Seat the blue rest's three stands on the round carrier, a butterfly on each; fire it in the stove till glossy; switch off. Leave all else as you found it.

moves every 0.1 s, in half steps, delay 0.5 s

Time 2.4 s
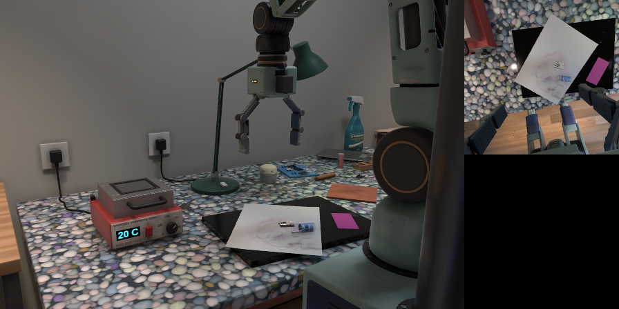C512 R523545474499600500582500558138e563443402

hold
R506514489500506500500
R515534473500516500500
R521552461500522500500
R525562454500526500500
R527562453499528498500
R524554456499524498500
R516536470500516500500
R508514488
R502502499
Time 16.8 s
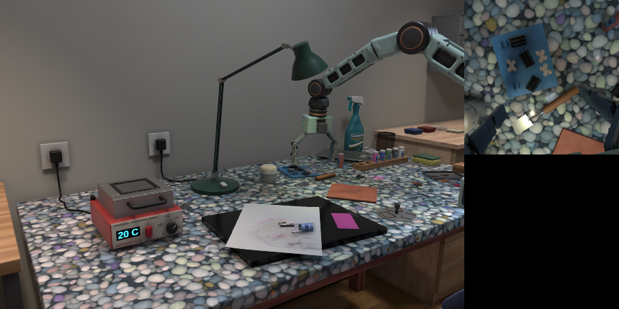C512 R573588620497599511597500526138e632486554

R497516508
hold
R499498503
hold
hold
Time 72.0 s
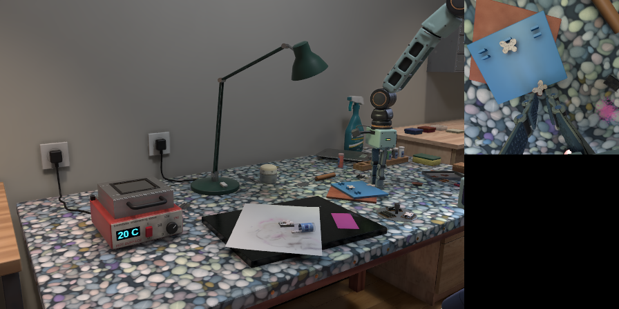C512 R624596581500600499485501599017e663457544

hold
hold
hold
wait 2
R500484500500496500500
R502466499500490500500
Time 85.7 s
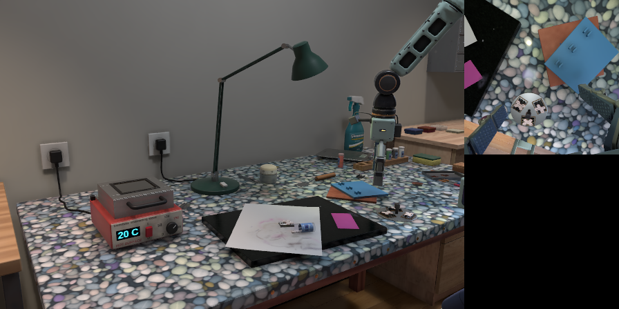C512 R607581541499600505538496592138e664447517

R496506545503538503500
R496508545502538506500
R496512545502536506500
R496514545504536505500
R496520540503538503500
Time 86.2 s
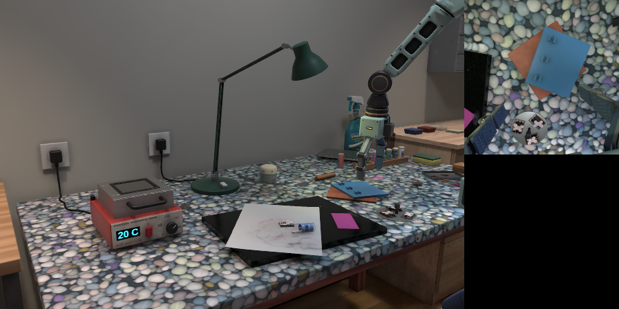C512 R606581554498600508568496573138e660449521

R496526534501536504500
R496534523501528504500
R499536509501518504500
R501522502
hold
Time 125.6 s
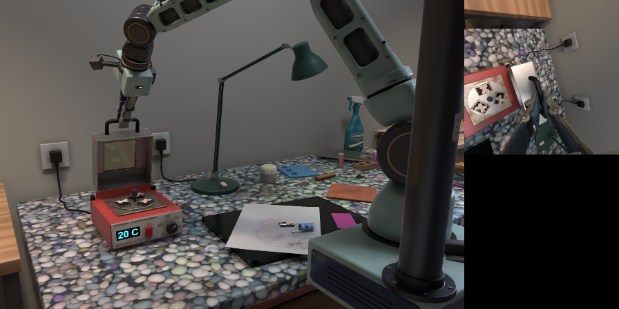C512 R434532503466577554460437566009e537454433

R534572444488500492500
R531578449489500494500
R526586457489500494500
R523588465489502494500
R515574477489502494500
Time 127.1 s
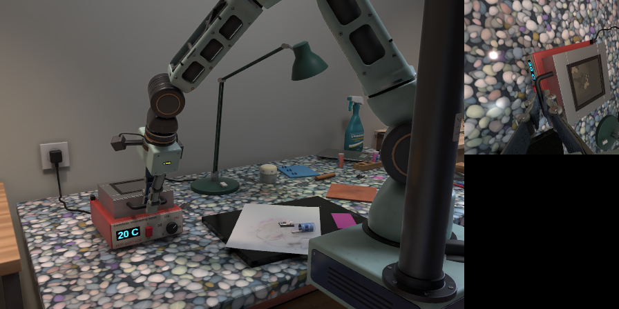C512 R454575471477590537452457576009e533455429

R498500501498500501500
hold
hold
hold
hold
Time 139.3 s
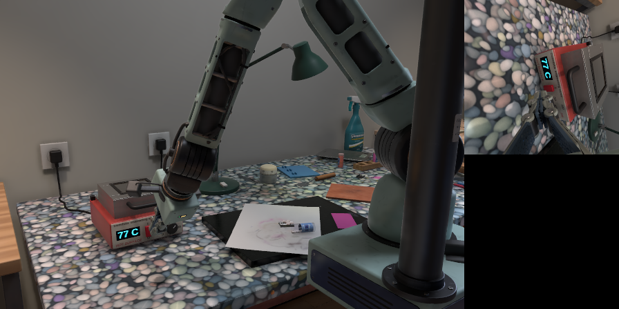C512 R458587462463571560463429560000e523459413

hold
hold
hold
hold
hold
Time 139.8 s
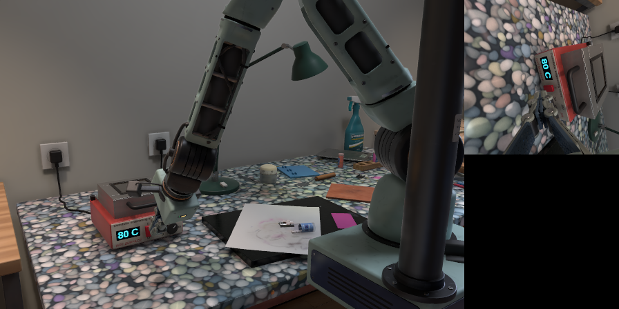C512 R458587462463571560463429560000e523459413

hold
hold
hold
hold
hold
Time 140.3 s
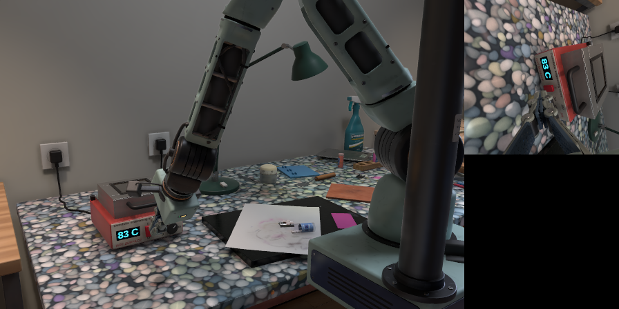C512 R458587462463571560463429560000e523459413

hold
hold
hold
hold
hold
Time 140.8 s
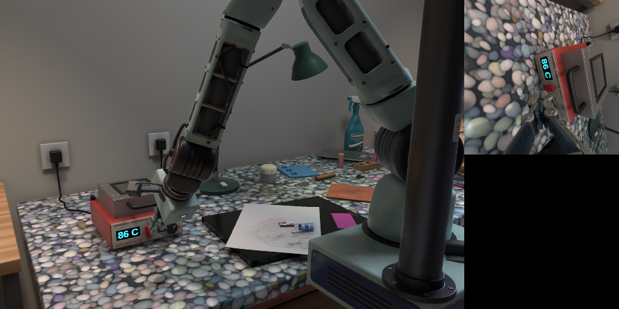C512 R458587462463571560463429560000e523459413

hold
hold
hold
hold
hold
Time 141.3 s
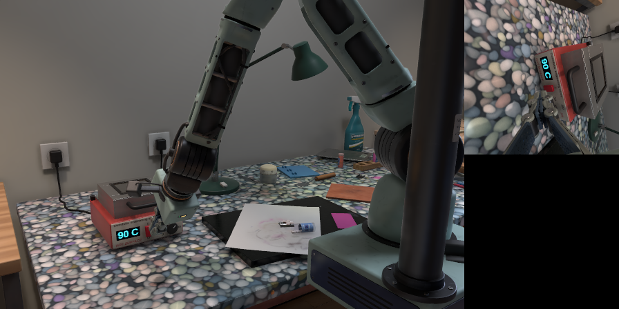C512 R458587462463571560463429560000e523459413

hold
hold
hold
hold
hold
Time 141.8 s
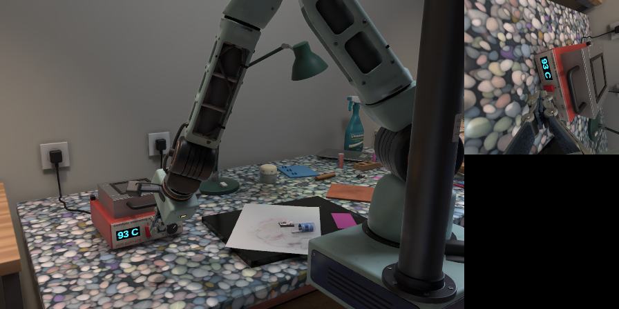C512 R458587462463571560463429560000e523459413

hold
hold
hold
hold
hold
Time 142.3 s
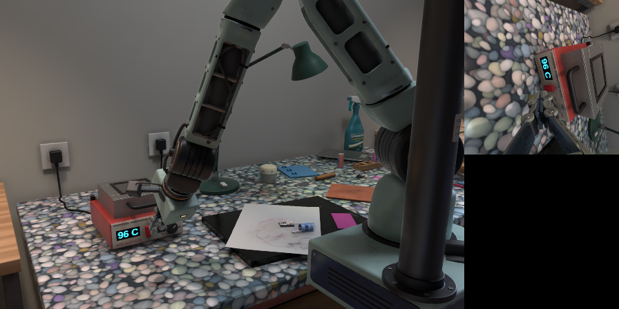C512 R458587462463571560463429560000e523459413

hold
hold
hold
hold
hold
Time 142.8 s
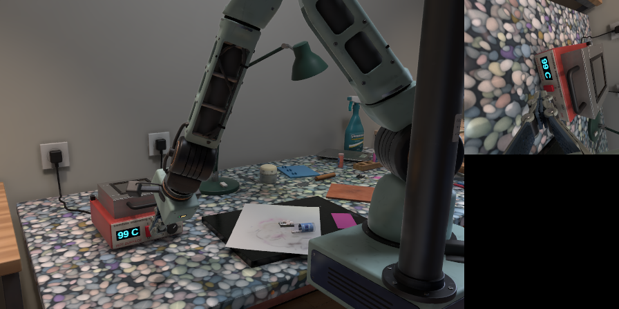C512 R458587462463571560463429560000e523459413

hold
hold
hold
hold
hold
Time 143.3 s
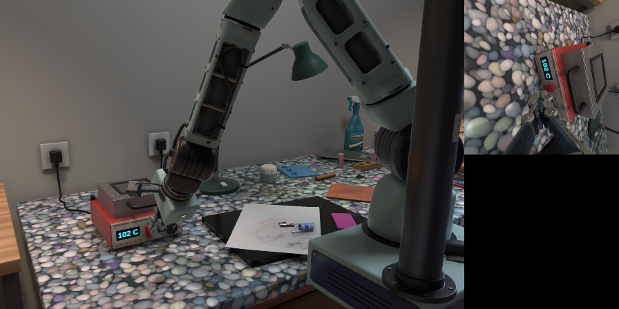C512 R458587462463571560463429560000e523459413

hold
hold
hold
hold
hold
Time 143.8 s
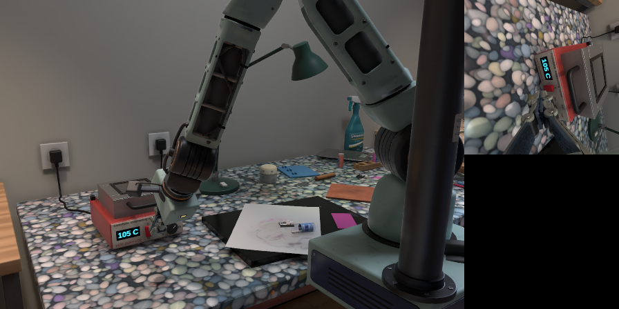C512 R458587462463571560463429560000e523459413

hold
hold
hold
hold
hold
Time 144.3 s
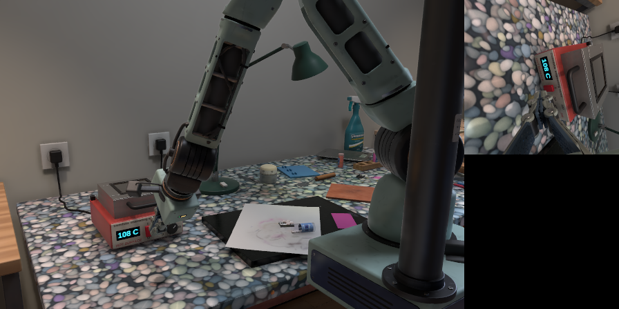C512 R458587462463571560463429560000e523459413

hold
hold
hold
hold
hold
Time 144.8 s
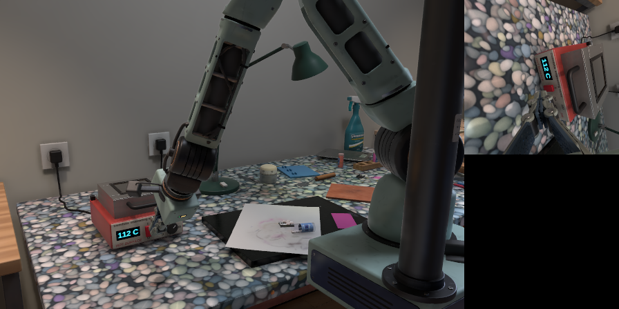C512 R458587462463571560463429560000e523459413

hold
hold
hold
hold
hold
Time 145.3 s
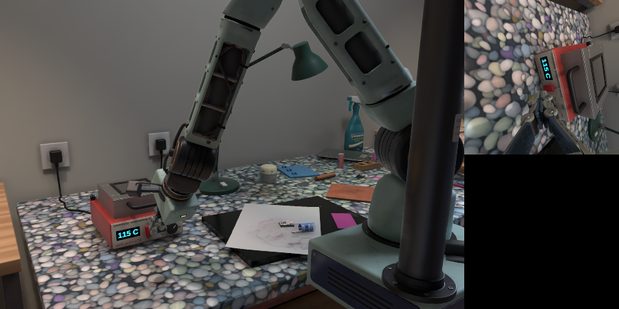C512 R458587462463571560463429560000e523459413

hold
hold
hold
hold
hold
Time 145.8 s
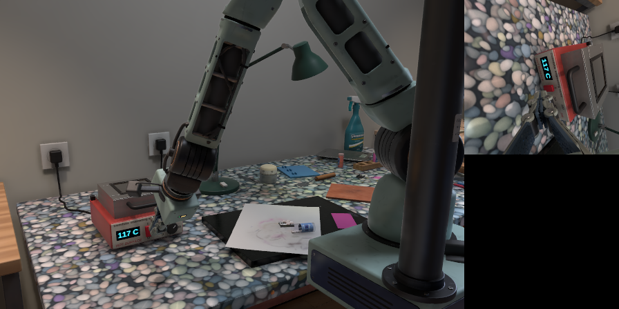C512 R458587462463571560463429560000e523459413

hold
hold
hold
hold
hold
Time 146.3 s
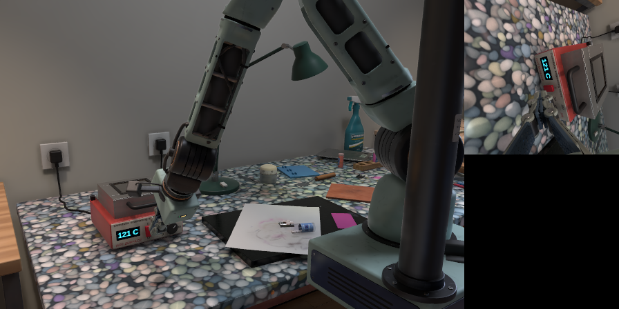C512 R458587462463571560463429560000e523459413

hold
hold
hold
hold
hold
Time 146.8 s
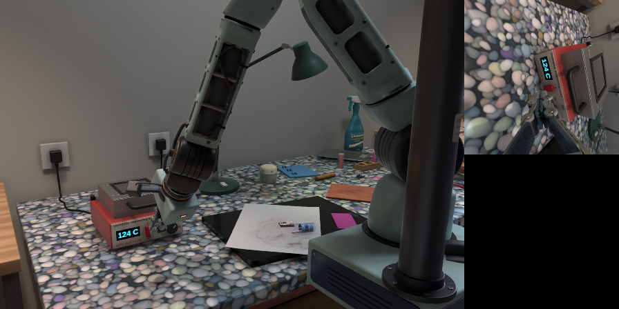C512 R458587462463571560463429560000e523459413

hold
hold
hold
hold
hold
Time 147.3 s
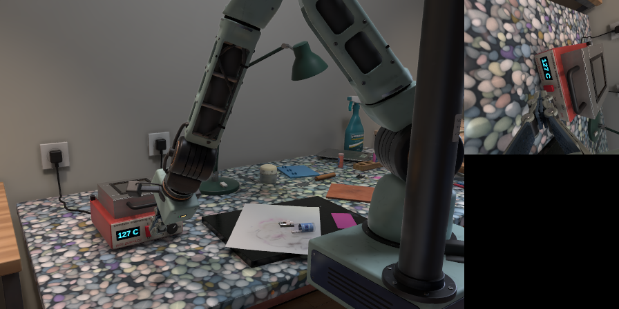C512 R458587462463571560463429560000e523459413

hold
hold
hold
hold
hold
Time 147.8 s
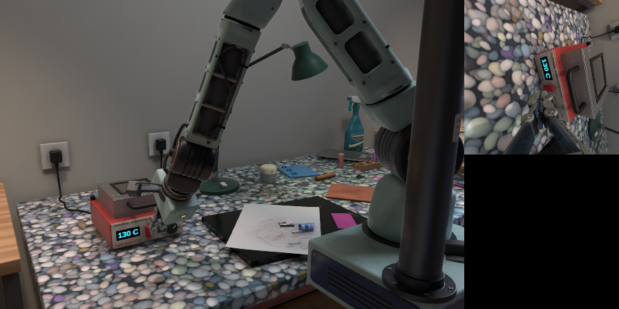C512 R458587462463571560463429560000e523459413

hold
hold
hold
hold
hold
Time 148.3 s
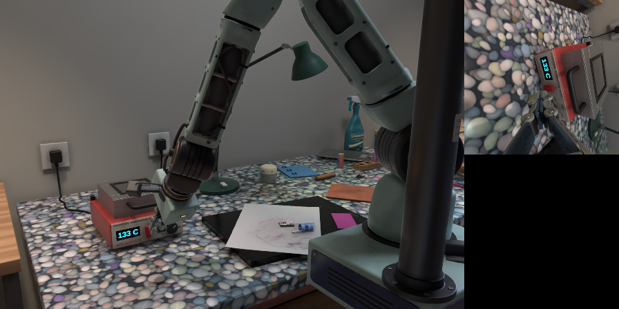C512 R458587462463571560463429560000e523459413

hold
hold
hold
hold
hold
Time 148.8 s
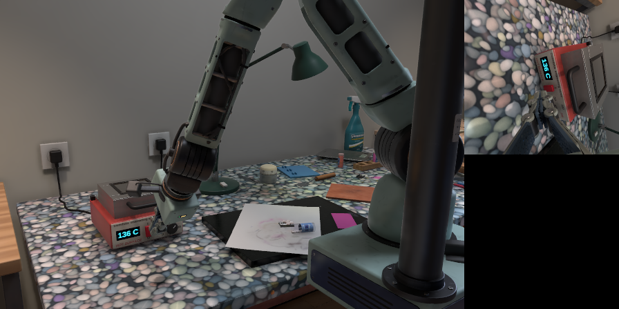C512 R458587462463571560463429560000e523459413

hold
hold
hold
hold
hold
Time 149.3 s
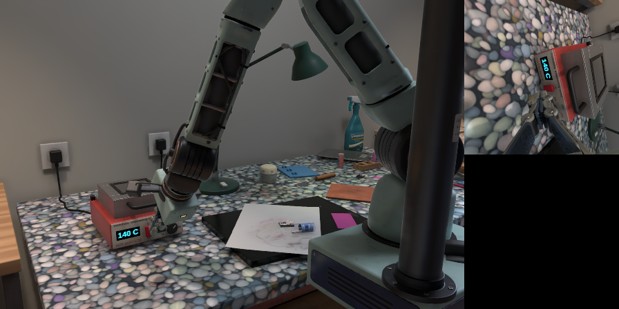C512 R458587462463571560463429560000e523459413

hold
hold
hold
hold
hold
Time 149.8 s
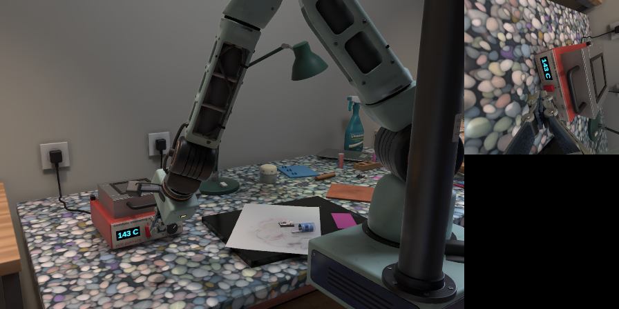C512 R458587462463571560463429560000e523459413

hold
hold
hold
hold
hold
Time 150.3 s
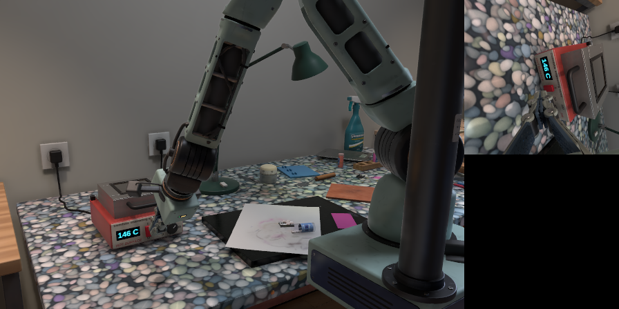C512 R458587462463571560463429560000e523459413

hold
hold
hold
hold
hold
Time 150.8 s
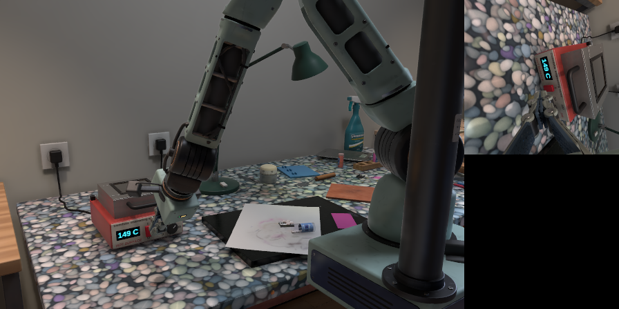C512 R458587462463571560463429560000e523459413

hold
hold
hold
hold
hold
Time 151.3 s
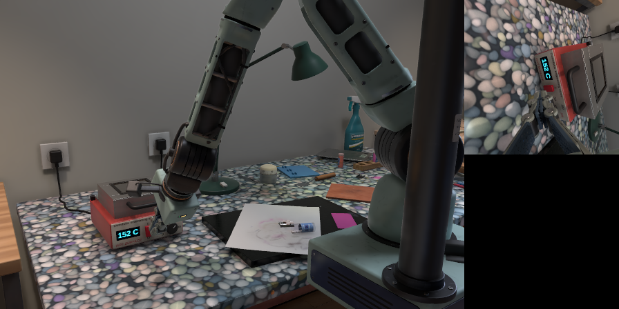C512 R458587462463571560463429560000e523459413

hold
hold
hold
hold
hold
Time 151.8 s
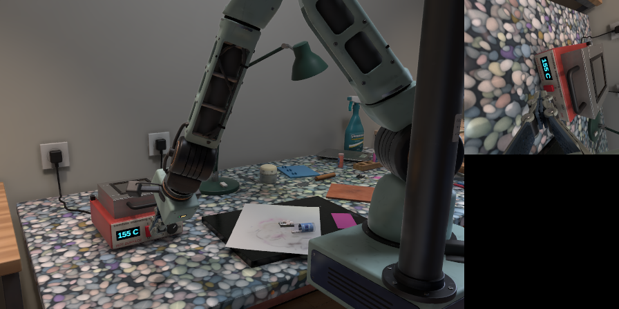C512 R458587462463571560463429560000e523459413

hold
hold
hold
hold
hold
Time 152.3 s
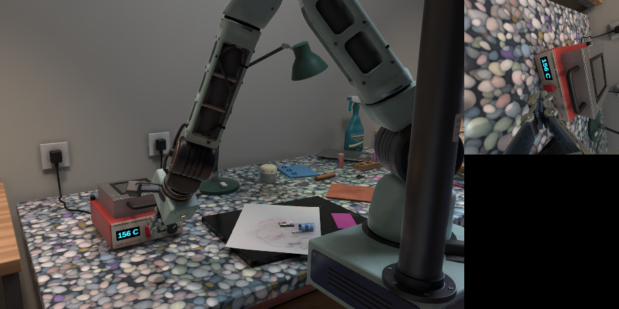C512 R458587462463571560463429560000e523459413

hold
hold
hold
hold
hold
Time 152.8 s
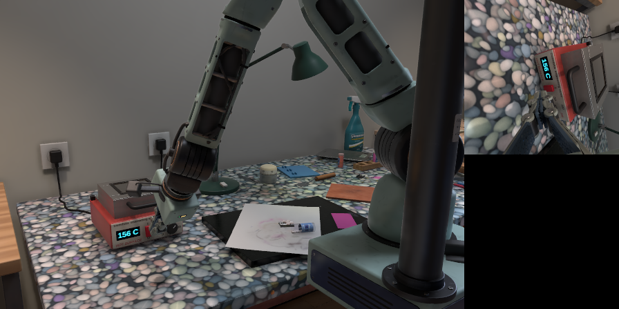C512 R458587462463571560463429560000e523459413

hold
hold
hold
hold
hold
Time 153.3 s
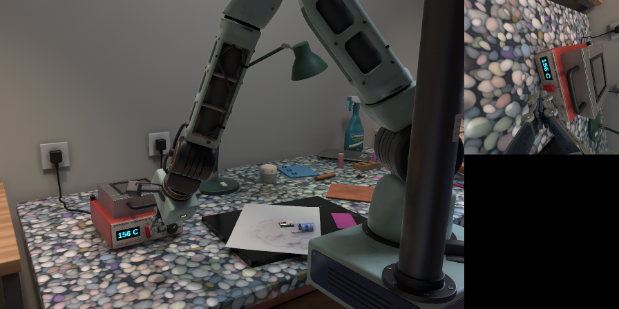C512 R458587462463571560463429560000e523459413

hold
hold
hold
hold
hold
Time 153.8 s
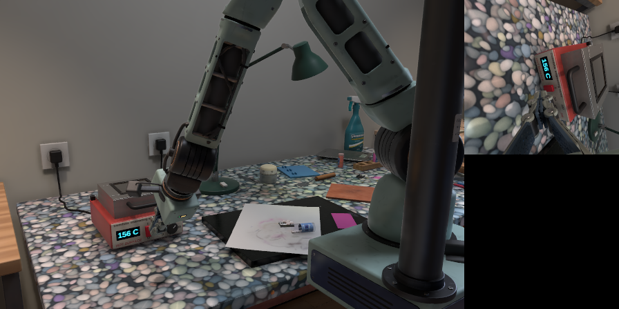C512 R458587462463571560463429560000e523459413

hold
hold
hold
hold
hold
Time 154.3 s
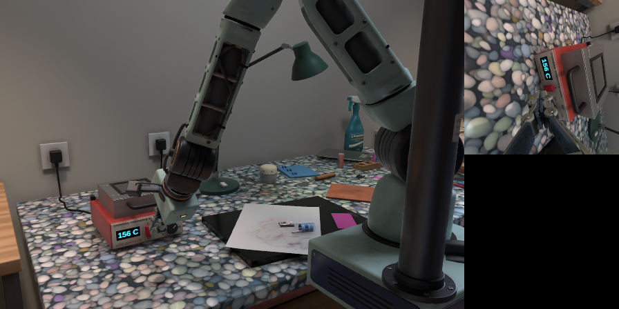C512 R458587462463571560463429560000e523459413

hold
hold
hold
hold
hold
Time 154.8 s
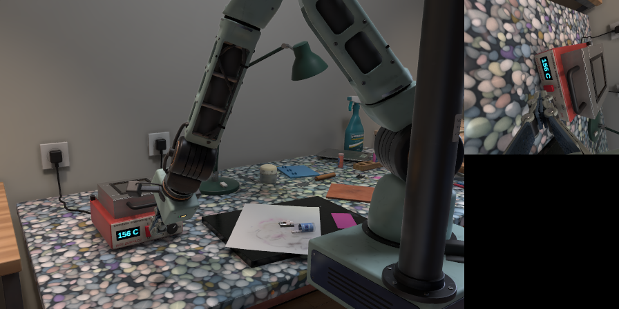C512 R458587462463571560463429560000e523459413

hold
hold
hold
hold
hold
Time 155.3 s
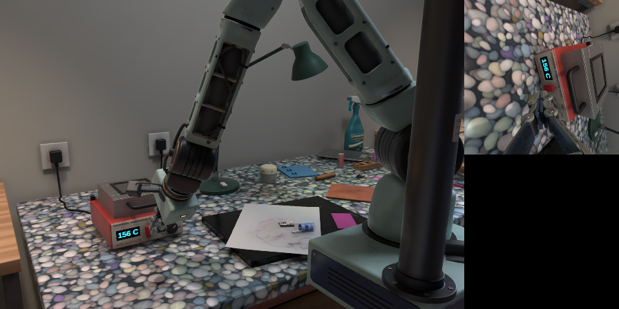C512 R458587462463571560463429560000e523459413

hold
hold
hold
hold
hold
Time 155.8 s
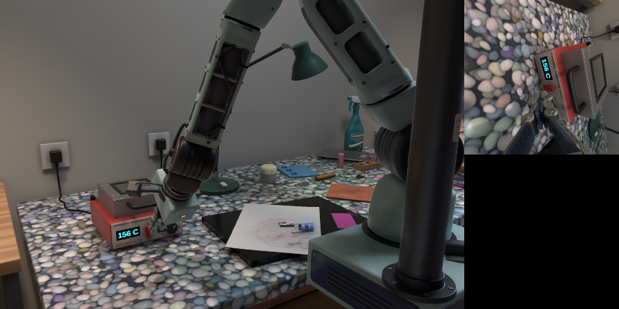C512 R458587462463571560463429560000e523459413

hold
hold
hold
hold
hold
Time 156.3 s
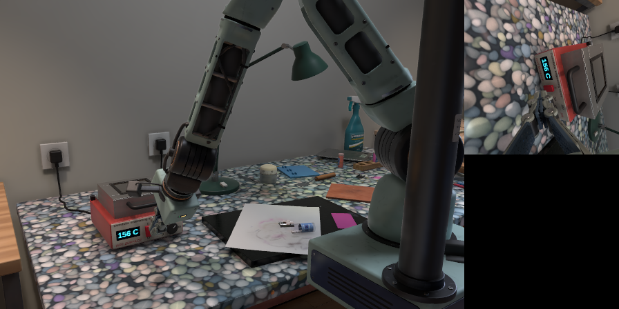C512 R458587462463571560463429560000e523459413

hold
hold
hold
hold
hold
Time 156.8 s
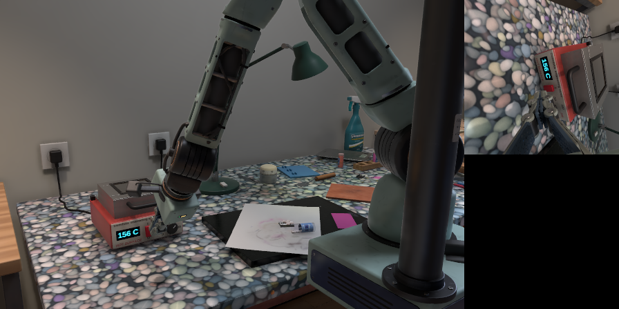C512 R458587462463571560463429560000e523459413

hold
hold
hold
hold
hold
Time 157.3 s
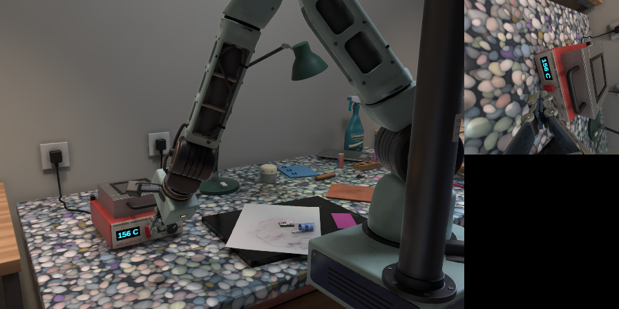C512 R458587462463571560463429560000e523459413

hold
hold
hold
hold
hold
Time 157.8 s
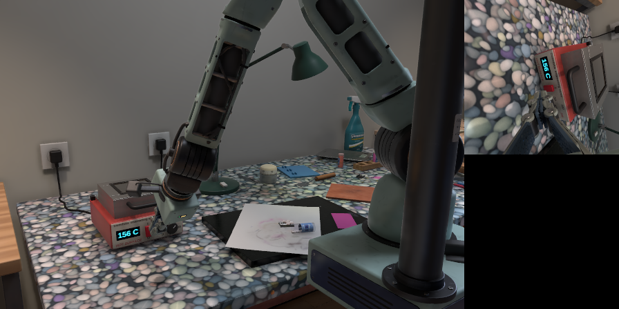C512 R458587462463571560463429560000e523459413

hold
hold
hold
hold
hold
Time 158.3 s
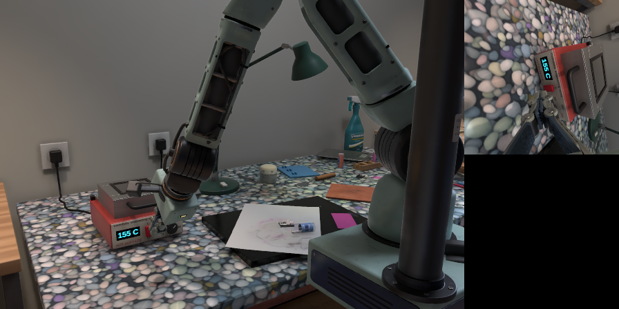C512 R458587462463571560463429560000e523459413

hold
hold
hold
hold
hold
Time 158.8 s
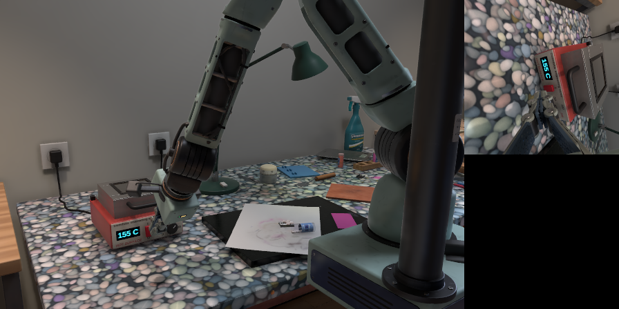C512 R458587462463571560463429560000e523459413

hold
hold
hold
hold
hold
